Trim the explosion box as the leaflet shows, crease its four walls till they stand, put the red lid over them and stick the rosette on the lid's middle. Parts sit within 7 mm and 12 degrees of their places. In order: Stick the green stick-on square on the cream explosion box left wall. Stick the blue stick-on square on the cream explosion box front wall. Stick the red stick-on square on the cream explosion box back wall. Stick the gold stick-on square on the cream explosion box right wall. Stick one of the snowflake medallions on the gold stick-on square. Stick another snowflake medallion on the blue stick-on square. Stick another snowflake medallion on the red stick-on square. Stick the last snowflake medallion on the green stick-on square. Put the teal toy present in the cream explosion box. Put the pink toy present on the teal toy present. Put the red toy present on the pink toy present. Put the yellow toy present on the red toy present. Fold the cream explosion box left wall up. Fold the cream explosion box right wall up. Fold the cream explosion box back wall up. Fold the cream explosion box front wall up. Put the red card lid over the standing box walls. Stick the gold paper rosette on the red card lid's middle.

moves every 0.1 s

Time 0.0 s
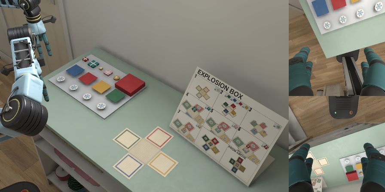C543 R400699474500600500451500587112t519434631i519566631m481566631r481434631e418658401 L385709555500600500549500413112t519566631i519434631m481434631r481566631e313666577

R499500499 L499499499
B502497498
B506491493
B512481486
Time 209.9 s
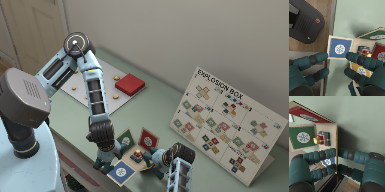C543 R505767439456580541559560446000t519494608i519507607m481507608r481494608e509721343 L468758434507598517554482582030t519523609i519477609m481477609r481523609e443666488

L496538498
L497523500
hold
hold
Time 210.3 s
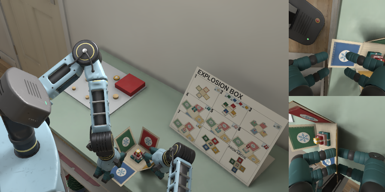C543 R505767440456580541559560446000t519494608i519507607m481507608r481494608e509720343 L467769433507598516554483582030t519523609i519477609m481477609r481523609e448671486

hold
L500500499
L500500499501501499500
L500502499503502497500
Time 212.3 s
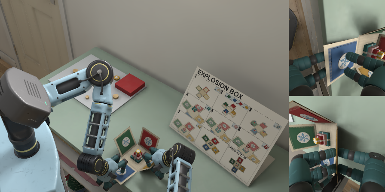C543 R505767439456580541559560446000t519494608i519507607m481507608r481494608e509721343 L472778436535586537559449563030t519523609i519477609m481477609r481523609e459682473

L502482503494499505500
L504480505494500505500
L505479506494500505500
L507478509
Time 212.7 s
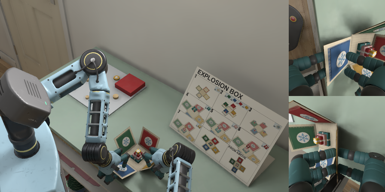C543 R505767440456580541559560446000t519494608i519507607m481507608r481494608e509721343 L473771438529591531562458566030t519523609i519477609m481477609r481523609e454678482

L509478510498500502500
L510478512501500499500
L511479513504500497500
L512480514506500494500e492485500
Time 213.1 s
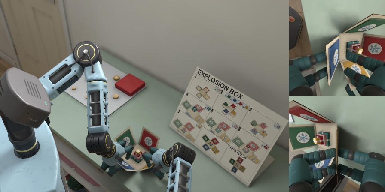C543 R505767440456580541559560446000t519494608i519507607m481507608r481494608e509721343 L477764442530590532561456566030t519523609i519477609m481477609r481523609e448673487

L514481516508500492500
L516483517510500491500
L516485518511500491500
L516488519511500491500
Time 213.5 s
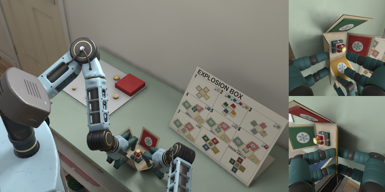C543 R505767440456580541559560446000t519494608i519507607m481507608r481494608e509720343 L483758448539582541556443560030t519523609i519477609m481477609r481523609e447669486

L517491519510500490500
L517495519510500491500
L516498519509500492500
L515500517508500493500
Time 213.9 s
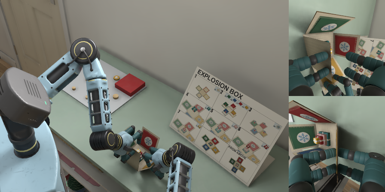C543 R505767440456580541559560446000t519494608i519507607m481507608r481494608e509720343 L489756455547573550550432553030t519523609i519477609m481477609r481523609e447668484

L513502515506500494500
L511504513505500495500e504511503
L510505512505500495500e504514506
L508505510504500496500e504516507
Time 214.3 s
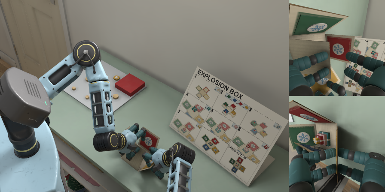C543 R505767440456580541559560446000t519494608i519507607m481507608r481494608e509720343 L494758460551567554546426549030t519523609i519477609m481477609r481523609e448670485

L506504507503500497500e503513506
L503502504502500498500e502509504
hold
hold
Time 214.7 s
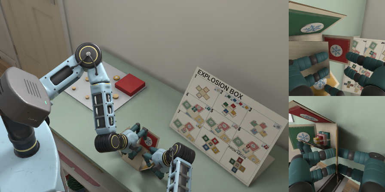C543 R505767440456580541559560446000t519494608i519507607m481507608r481494608e509720343 L495758461552564556544423547030t519523609i519477609m481477609r481523609e449674486

L499500500
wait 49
Rt500507496i500489491m500489491r500511490
hold
hold
hold
hold
hold
hold
hold
hold
hold
hold
hold
hold
hold
hold
hold
hold
hold
hold
hold
hold
hold
hold
hold
hold
hold
hold
hold
hold
L496497496499500501500
L492494492497500503500
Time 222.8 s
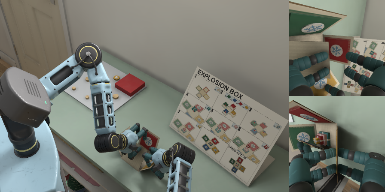C543 R505767440456580541559560446000t519494608i519507607m481507608r481494608e509720343 L494758461552565556545424548030t519523609i519477609m481477609r481523609e449674487

L487493486495500504500
L484493483494500505500
L482495480492500507500
L480498478491500508500
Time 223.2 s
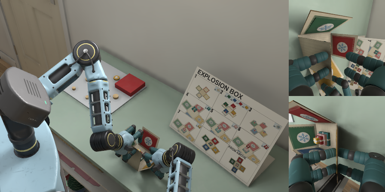C543 R505767440456580541559560446000t519494608i519507607m481507608r481494608e509720343 L489756455547573550550431553030t519523609i519477609m481477609r481523609e448673488

R498499500498500498500 L479502477489500510500
R497498500497500496500 L479506477489500510500
R497498501496500495500 L480509479489500510500e499505504
R497498501495501495500 L482510481490500509500
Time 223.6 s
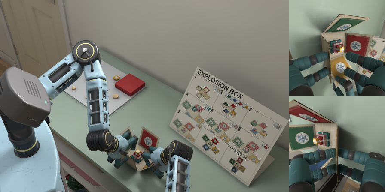C543 R504767440459583538561556444000t519494608i519507607m481507608r481494608e510719344 L482759447538583540557445561030t519523609i519477609m481477609r481523609e447674489

R497498501495501495500 L483501483492500508500
R496497501495501495500 L485492484494500506500
R496497501495500494500 L488486489494500506500
R496497501495500494500 L492486494492500507500
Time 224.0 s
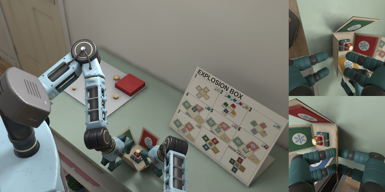C543 R504766440465587533564548441000t519494608i519507608m481507608r481494608e510717346 L477756442531589533561454565030t519523609i519477609m481477609r481523609e446674490

R496497501495500494500 L493486498489500509500
R496498502494500495500 L493485500487500512500
R496498502494500495500 L492483500486500513500
R496498502495500495500 L492482499485500514500
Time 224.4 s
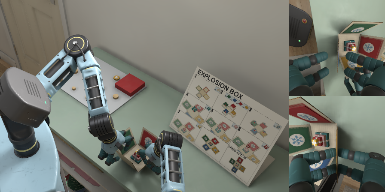C543 R503766441471592528567540438000t519494608i519507608m481507608r481494608e511714349 L474751442518596519566473570030t519523609i519477609m481477609r481523609e439674497

R497498502495500494500 L492483499485500513500
R497498502495500494500 L493484499485500513500
R496498502495500494500 L494486500488500511500
R496498502495500495500t500505496i500492493m500491493r500508493 L495489500491500508500
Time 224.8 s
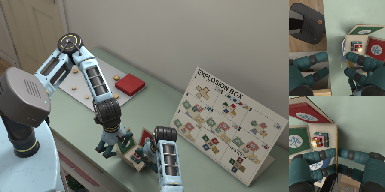C543 R502765442477595522569532435000t519494608i519507608m481507608r481494608e510711352 L472746441504600503568495573030t519523609i519477609m481477609r481523609e432677504

Rt500502499i500497498m500497498r500503498 L497494499495500505500
Rt500499500i500501500m500501500r500499500
Rt500497500i500503500m500503500r500497500 L499499499
Rt500495500i500505500m500505500r500495500
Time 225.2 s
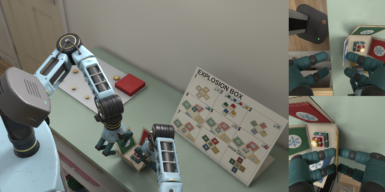C543 R502765442479596520570529435002t519492608i519509608m481509608r481491608e510710354 L471745441500600500568500573030t519523609i519477609m481477609r481523609e431678505

Rt500488500i500511500m500511500r500489500
hold
Rt500494501i500506501m500506501r500494501
hold
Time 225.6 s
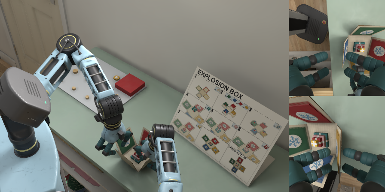C543 R502765442479596520570529435021t519482609i519519609m481518609r481482609e510710354 L471745441500600500568500573030t519523609i519477609m481477609r481523609e430678505

Ri500500501
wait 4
R500498499
R501491497
R503482496
R506474494499500499500
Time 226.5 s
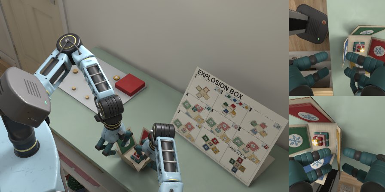C543 R502763441479596520570529435021t519482609i519518609m481518609r481482609e511709354 L471745441500600500568500573030t519523609i519477609m481477609r481523609e430678505

R509471493498500498500
R514471491494500494500
R519473490491500490500
R521475490488500487500
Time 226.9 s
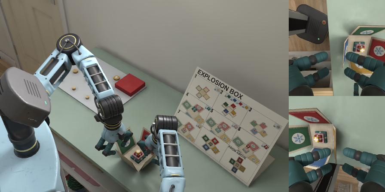C543 R507753439484598515571522433020t519482609i519518609m481518609r481482609e511703354 L471745441500600500568500573030t519523609i519477609m481477609r481523609e430678505

R521477490488500487500
R517481491490500488500
R513486493492500491500
R508492495
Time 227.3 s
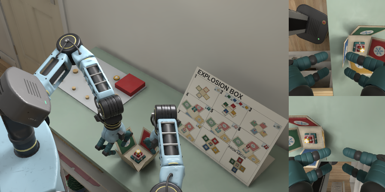C543 R514746435498600503573503432020t519482609i519518609m481518609r481482609e510696358 L471745441500600500568500573030t519523609i519477609m481477609r481523609e430678505

hold
R500498499499500499500
R499499499
hold
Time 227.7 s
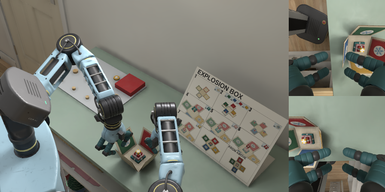C543 R515745435500600500573500432020t519482609i519518609m481518609r481482609e510695359 L471745441500600500568500573030t519523609i519477609m481477609r481523609e430678505

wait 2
Lt500502503i500499503m500498503r500502503
Lt500511513i500490513m500489513r500511513
Lt500524520i500474521m500474521r500527521
Lt500536518i500465519m500465519r500535519
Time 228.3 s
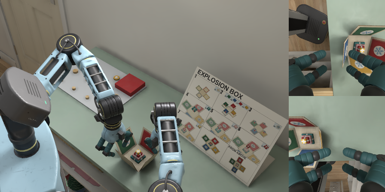C543 R515745435500600500573500432020t519482609i519518609m481518609r481482609e510695359 L471745441500600500568500573050t519534622i519468621m481467621r481532621e430678505

Lt500531510i500468511m500468511r500532511
Li500481503m500482503r500518503
Lt500507500i500489500m500490500r500511500
hold
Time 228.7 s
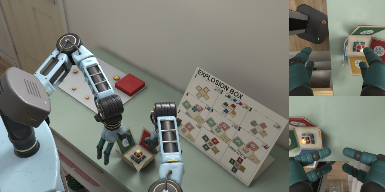C543 R515745435500600500573500432020t519482609i519518609m481518609r481482609e510695359 L471745441500600500568500573112t519565632i519437631m481437632r481563631e430678505

hold
L496501513500498500500
L493501528500497500500
L490502545500496500500e459511521
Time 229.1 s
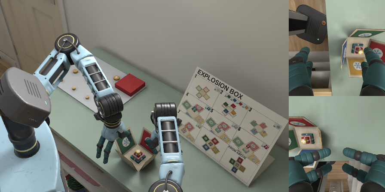C543 R515746435500600500573500432020t519482609i519518609m481518609r481482609e510695358 L470745445500600500567500574112t519566631i519434631m481434631r481566631e427679507

L487502556500495500500e448513522
L486503563500494500500e442516520
L485503565501494500500
L485503565501494500500
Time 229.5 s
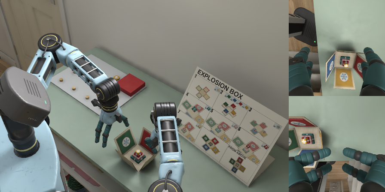C543 R515745435500600500573500432020t519482609i519518609m481518609r481482609e510695358 L466746466501600499562500578112t519566631i519434631m481434631r481566631e407684515

L485503565502494501500
L484503565501493501500
L483503565502493501500
L481503565501493500500
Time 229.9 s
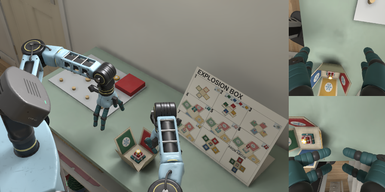C543 R515745435500600500573500432020t519482609i519518609m481518609r481482609e510695358 L462748489501600499556501583112t519566631i519434631m481434631r481566631e390692516

L480502565502494500500
L478502564501494500500
L477502564502494501500
L475503563502493501500
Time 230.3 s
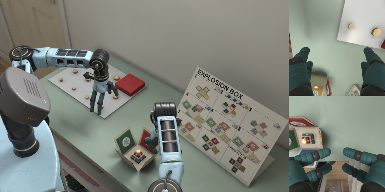C543 R515745435500600500573500432020t519482609i519518609m481518609r481482609e510695358 L455749511501600499550501586112t519566631i519434631m481434631r481566631e378698514

L474503563502493501500
L472502561501493500500
L471502561501494500500
L469502560501494500500e493506496
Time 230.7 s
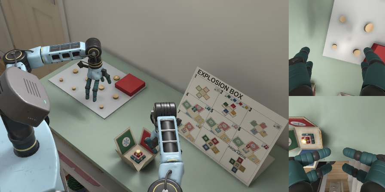C543 R515745435500600500573500432020t519482609i519518609m481518609r481482609e510695358 L446750533501600499543501590112t519566631i519434631m481434631r481566631e372700512

L469502560502494501500e497504498
L469502560502494500500e501502499
L468502559502494500500e506499502
L468502558502494500500
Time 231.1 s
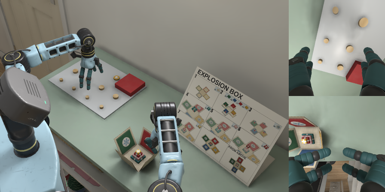C543 R515745435500600500573500432020t519482609i519518609m481518609r481482609e510695358 L436751554501600499537501593112t519566631i519434631m481434631r481566631e372701512

L470501556502494501500
L474501547502495501500
L480500536502496501500
L488499522502497500500
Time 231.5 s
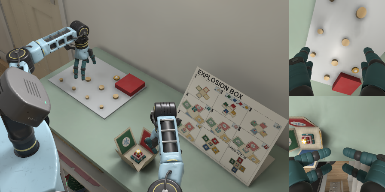C543 R515746435500600500573500432020t519482609i519518609m481518609r481482609e510695358 L427752571500600499531501595112t519566631i519434631m481434631r481566631e376699513

hold
hold
hold
hold
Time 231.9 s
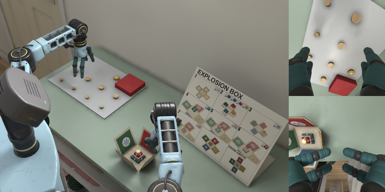C543 R515745435500600500573500432020t519482609i519518609m481518609r481482609e510695358 L425752574501600500530500596112t519566631i519434631m481434631r481566631e377699514

hold
hold
L500499498
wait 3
B499501496
B496505485
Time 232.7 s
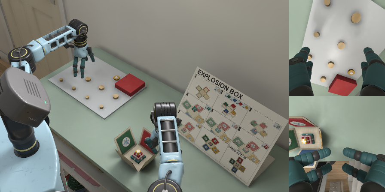C543 R515745435500600500573500432020t519482609i519518609m481518609r481482609e510695358 L426752574500600500530500596112t519566631i519434631m481434631r481566631e377699514

B492511469
B488516454
B485521442
B483524433
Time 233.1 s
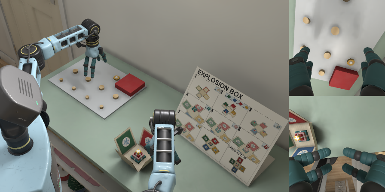C543 R513745425500600500564500423020t519482609i519518609m481518609r481482609e499695349 L442752574501600500542500591112t519566631i519434631m481434631r481566631e387699520

B482525429
B483525430
B484523434
B486520442
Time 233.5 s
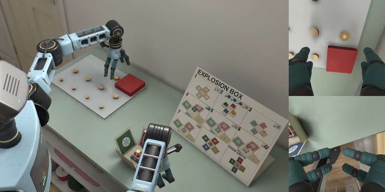C543 R508745409500600500547500412020t519482609i519518609m481518609r481482609e479695338 L469752570501600500559500581112t519566631i519434631m481434631r481566631e404699528

B488516455
B492510470
B497504486
hold
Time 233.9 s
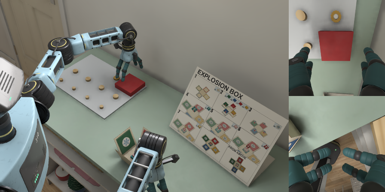C543 R504745402500600500538500407020t519482609i519518609m481518609r481482609e468695334 L482752566500600500567500574112t519566631i519434631m481434631r481566631e413699531

hold
hold
L498499500
hold
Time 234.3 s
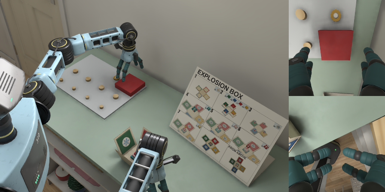C543 R505745402500600500538500407020t519482609i519518609m481518609r481482609e469695334 L482752565500600500567500574112t519566631i519434631m481434631r481566631e413699531

hold
hold
R498500500503497498500t500495500i500504500m500504500r500495500 L499510497
R496501502506494496500t500486506i500514507m500515507r500485507 L498520497
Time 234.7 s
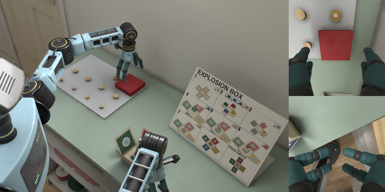C543 R505746402500600501539500408022t519481609i519519609m481519609r481482609e469695334 L482753565500600500567500574112t519566631i519434631m481434631r481566631e413699531

R494502503510490494500t500477517i500526521m500526521r500473521 L498529496
R492503504512487493500t500466521i500536521m500536521r500464521 L498531497500500500500
R492503504514486492500t500471514i500527514m500526514r500473514 L499528497
R492503505514485491500i500519504m500519504r500481504 L499524498
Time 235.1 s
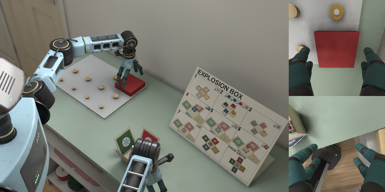C543 R503747404508599514551508415088t519447630i519551630m481551630r481449630e467698326 L482764564500600500567500574112t519566631i519434631m481434631r481566631e413700531

R492503505514485491500m500509501 L499520499
R492503505514485491500 L498518499
R493504505514486492500i500502500 L498512499
R493503505514486492500
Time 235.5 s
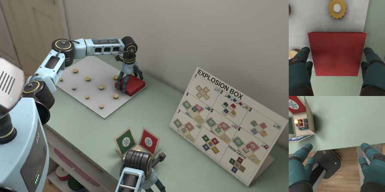C543 R501748406515594532567514427103t519440631i519559631m481560631r481440631e464702318 L482770564500600500567500574112t519566631i519434631m481434631r481566631e414700531

R494503504512488493500
R495502502509491494500
R497501501506495497500
hold
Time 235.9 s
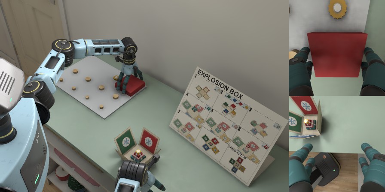C543 R499748408517588544576517437104t519440631i519560631m481560631r481440631e461706313 L481771564500600500567500574112t519566631i519434631m481434631r481566631e414700531

hold
R499500499 Lt500495500i500505500m500505500r500495500
hold
hold
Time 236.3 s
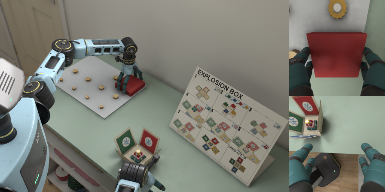C543 R499749408516588545576518438104t519440631i519560631m481560631r481440631e461706312 L482771564500600500567500574109t519562631i519437631m481437631r481563631e414700531

Lt500502500i500499500m500499500
Lt500496501i500508502m500507502r500493502
Lt500489503i500517504m500516504r500485504
Lt500484503i500524504m500524504r500477504
Lr500478504
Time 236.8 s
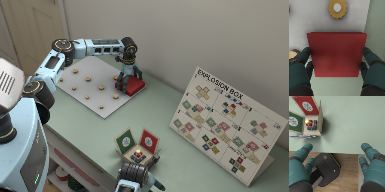C543 R499749408516588545576518438104t519440631i519560631m481560631r481440631e461706312 L482771564500600500567500574104t519560632i519439632m481439632r481560632e414700531

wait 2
R498501500503497498500 L499488499
R497502501506494496500 L499474499
R495503502509490494500 L499457499
R494504503512488492500 L499446496
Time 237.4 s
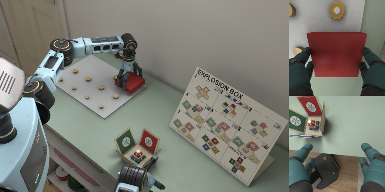C543 R499749409517585551581518444104t519440631i519560631m481560631r481440631e460708310 L482764564501600500567500574104t519560632i519439632m481439632r481560632e412700531

R494505504513486491500 L500441486
R494506504514486491500 L502445473
R494506504514485492500 L503460457
R493506504514485492500 L505477443500501501500
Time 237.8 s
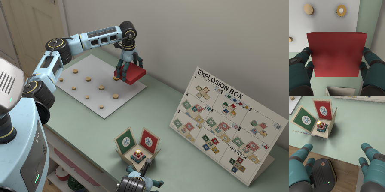C543 R497751411515574566591517461104t519440631i519560631m481560631r481440631e455714306 L482746557501600500567499574104t519560632i519439632m481439632r481560632e410699531

R494506504514485491500 L505490435
R494506504515485491500 L505496431
R495506504515486491500 L505498430
R495506505515486491500 L505499430
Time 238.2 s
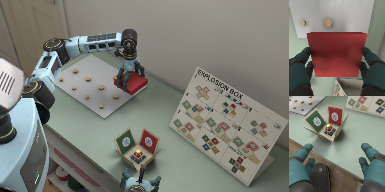C543 R495753413509560579597511481104t519440631i519560631m481560631r481440631e451720303 L484743535501600502567498574104t519560632i519439632m481439632r481560632e408699531

R494507506514486491500 L506500429498501500500
R494509509514486491500 L506500429
R495518519512488493500 L506500429
R496527529509491495500 L506500430
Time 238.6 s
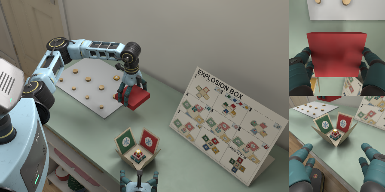C543 R493756417500546589600503498104t519440631i519560631m481560631r481440631e449729306 L486743511501600501568499574104t519560632i519439632m481439632r481560632e413698531

R496528531505495497500e503519522 L505500430499501501500e531486494
R496524526502498498500e505514523 L505500430e535483491
R498514516 L505499431499501500500e538481488
R498507507 L504499433e538482486
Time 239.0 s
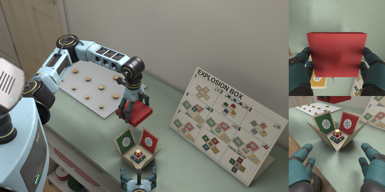C543 R492764427497542591600500503104t519440631i519560631m481560631r481440631e450735314 L488743487500600501568499573104t519560632i519439632m481439632r481560632e424693528

L503499443
L502499455
L501500473
L500500487
